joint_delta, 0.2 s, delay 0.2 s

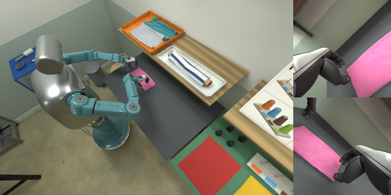R joints 66 37 -80 106 25 -74 75, 537 -138 80, 7 0 -100, 100 -1 7, 40, tips 15 20 124, 21 74 125, 4 75 125. L joints 60 23 -68 92 18 -75 63, 586 86 87, 11 0 -99, -99 0 -11, 40, tips 15 -19 124, 22 -74 126, 4 -74 125. Torso joints 302. Base. Camera 230 -808 1073, 21 47 -86, 79 -60 -13

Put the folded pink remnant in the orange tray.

R498494498497496499503501t500500500i500500500m500499500 L475520485582492446537501t500500500i500501500
